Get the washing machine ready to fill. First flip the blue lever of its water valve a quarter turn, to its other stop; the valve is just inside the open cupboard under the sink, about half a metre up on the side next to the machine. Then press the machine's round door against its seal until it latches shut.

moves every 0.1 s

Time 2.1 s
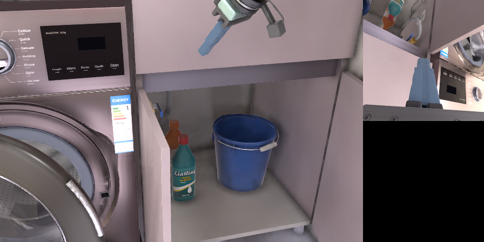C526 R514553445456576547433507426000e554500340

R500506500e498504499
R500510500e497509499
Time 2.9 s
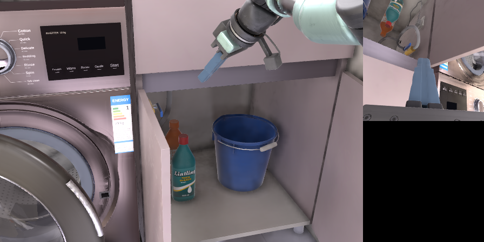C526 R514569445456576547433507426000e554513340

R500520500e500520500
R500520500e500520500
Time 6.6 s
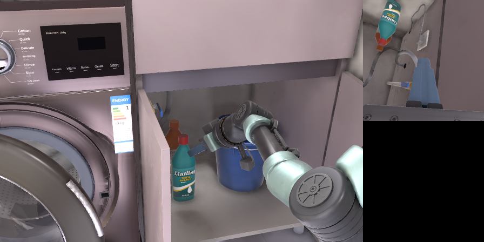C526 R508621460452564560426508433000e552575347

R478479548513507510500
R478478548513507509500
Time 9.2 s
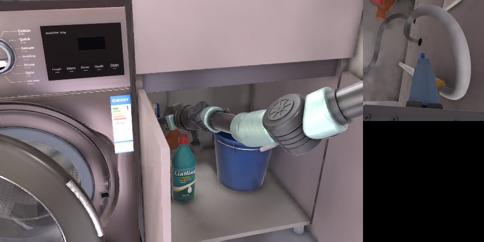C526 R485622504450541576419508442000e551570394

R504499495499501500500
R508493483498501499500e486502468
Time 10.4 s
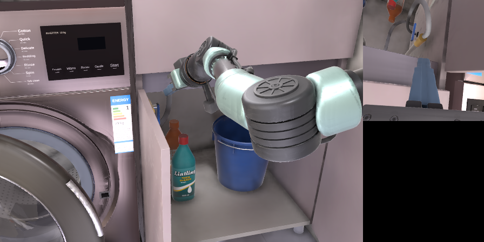C526 R493583466460558571416508446000e533543347

R486469457498500496500
R481475455498499497500
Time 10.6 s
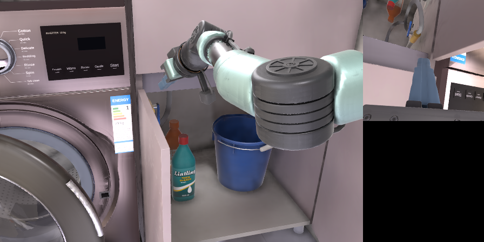C526 R490576457462560570416509446000e534536339

R477483454498499497500
R475489453499499497500e512484471
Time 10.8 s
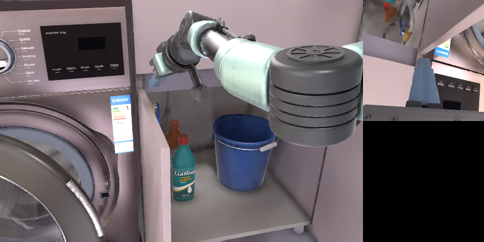C526 R485572447462562569417510445000e536531332

R473496452499498498500e513489473
R472502452498497499500
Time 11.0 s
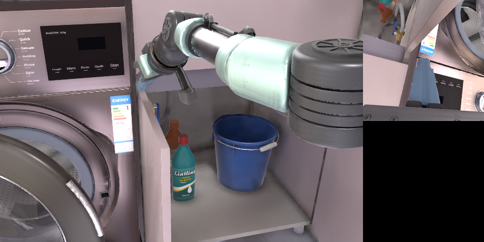C526 R480571436462563568418511444000e539528326

R471508454498497499500
R471512454498497499500
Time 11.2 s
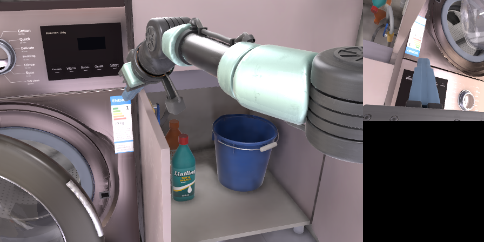C526 R473572425461564566419511442000e542530322

R471516455497497499500e508508490
R470519457497497500500e506509494
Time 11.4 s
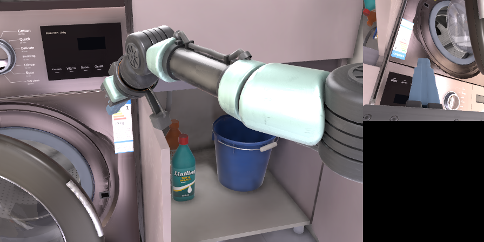C526 R467576415460566564421511440000e544532320

R471524458496498500500e503511498
R471527459496498500500
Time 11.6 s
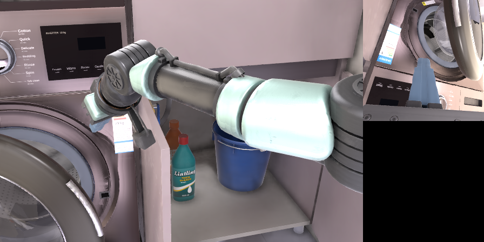C526 R461581406459567562422509438000e545535319

R471529462495497500500
R472532465495497500500
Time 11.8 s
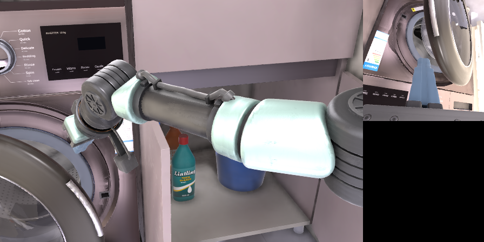C526 R455587397458569559423508437000e545538320

R473537469495497500500
R474541475495498500500e491514520
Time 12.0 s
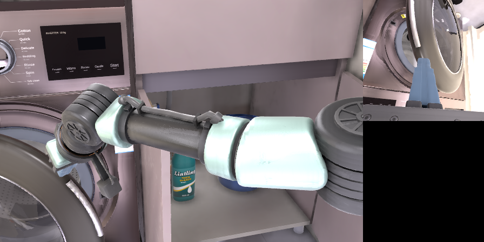C526 R450593391458571556424506435000e544543323

R480541488496498500500e490513523
R486539500497498500500
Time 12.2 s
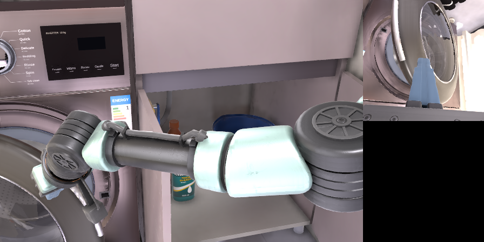C526 R444605386457573553425504434000e542545328

R491533510497499500500
R495525517
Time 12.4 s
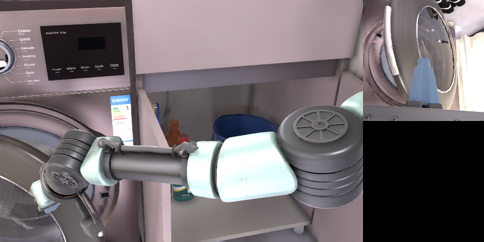C526 R442612388457574551425503434000e540549334

R499515520
R503506521
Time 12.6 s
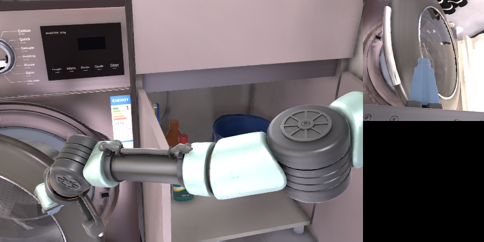C526 R442616393457575551425503433000e539550338

R505501524
R505500526
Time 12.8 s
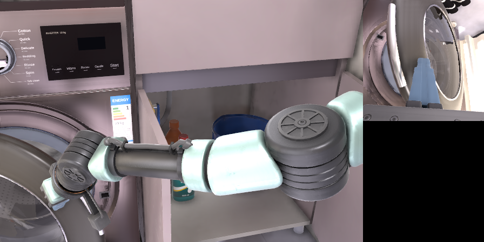C526 R443616398457575551426503433000e538551339

R505500532e494494511
R506500535
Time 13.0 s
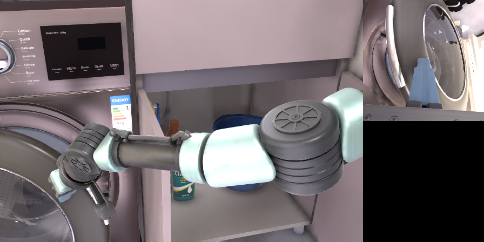C526 R444616404457575551426502433000e537549341

R505499539
R504500538
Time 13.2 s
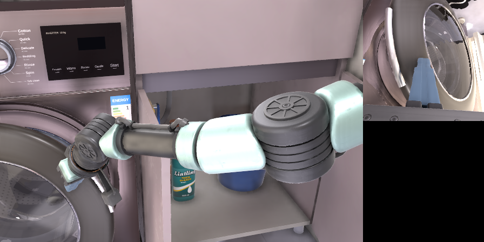C526 R445616413457575551426503433000e535549345

R502500535
R501500532499501500500
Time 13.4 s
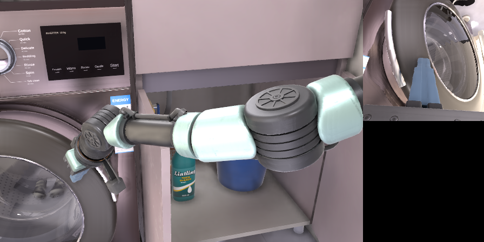C526 R445616421457575551426503433000e534549350

R500500527
R499500522500500500500
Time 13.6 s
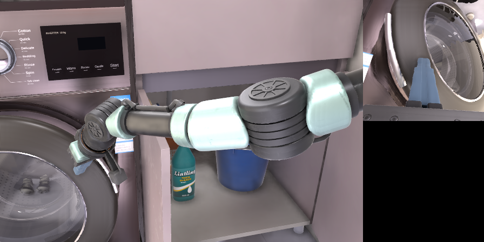C526 R445616427458575550425502434000e533548356

R499500518
R499500515
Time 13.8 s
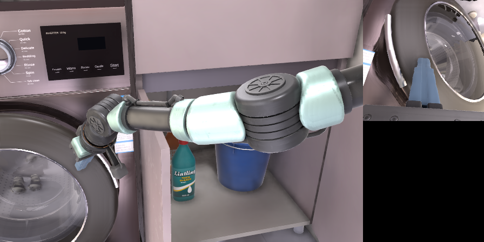C526 R445616432458575550425502434000e533548360

R499500512
R499500511
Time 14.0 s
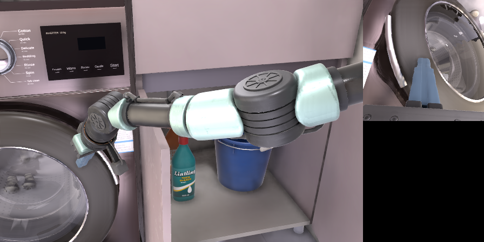C526 R444616434457575550425502434000e533548363

R499500511
R499500510
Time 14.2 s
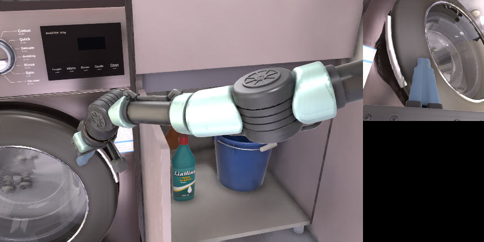C526 R444616436458575550425502433000e533548365

R498500511
R498500512
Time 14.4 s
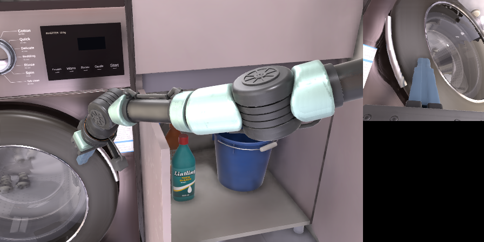C526 R444616437458576550425502434000e533548367

R498500513
R498500512
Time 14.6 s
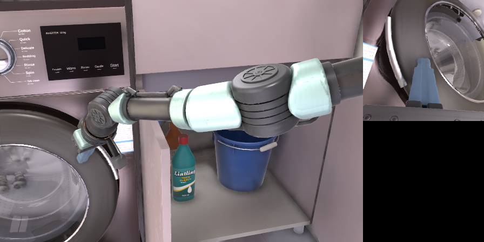C526 R444616438458576550425502434000e533548369

R499500508
hold
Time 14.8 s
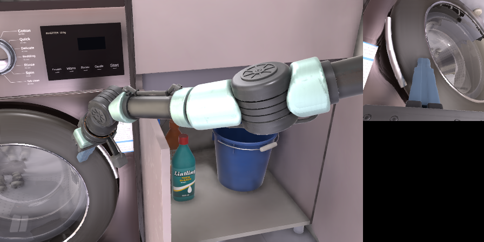C526 R443616439458576550425502434000e533548370

hold
R501498497
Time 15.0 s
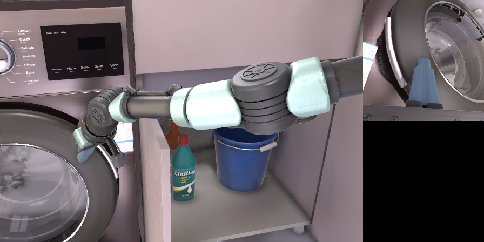C526 R444616439458576550425502434000e533548370

R504495487501500501540e496495473
R506491473501500500540
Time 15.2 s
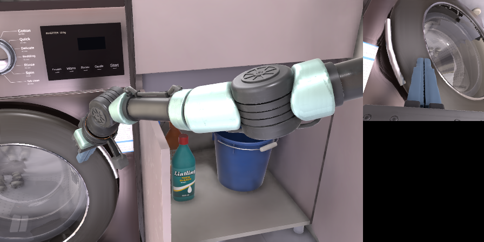C526 R445615436457575550425502434008e532547365

R508487466500500500540
R509484464500500500540
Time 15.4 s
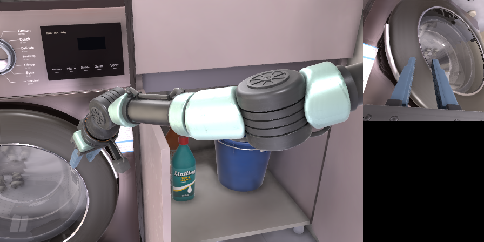C526 R447611428457575550425502434036e532545355

R510483466500501500540
R507484473500501500536
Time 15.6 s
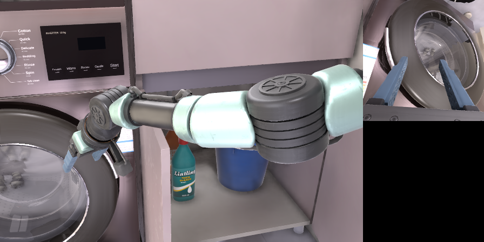C526 R449608421457575551425502434065e534543345

R505488480e504491479
R503493490
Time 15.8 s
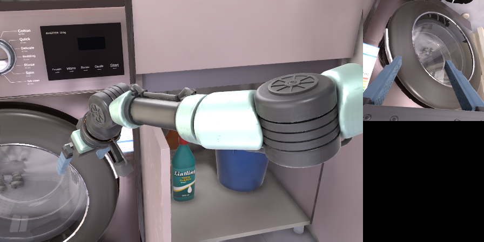C526 R450605417457575551425502434080e535541340

R501498497
hold
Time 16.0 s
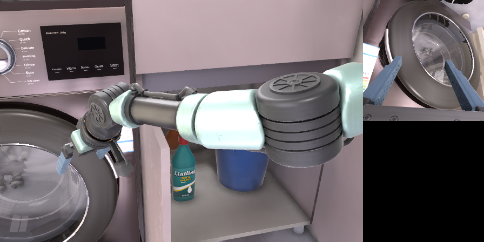C526 R450605417457575551425502434080e535541339

hold
hold
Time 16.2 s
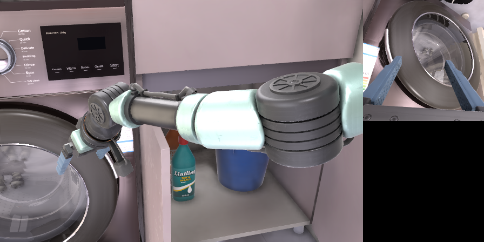C526 R450605417457575551425502434080e535541339

hold
hold
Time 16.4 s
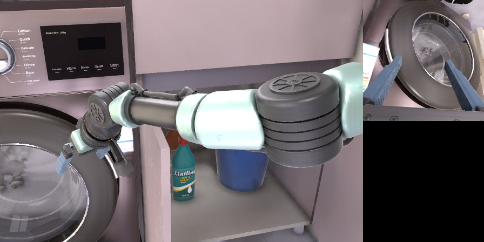C526 R450605417458575551425502434080e535541339

hold
hold
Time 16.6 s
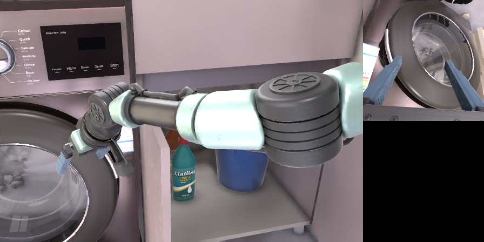C526 R450605417458575551425502434080e535541339

done
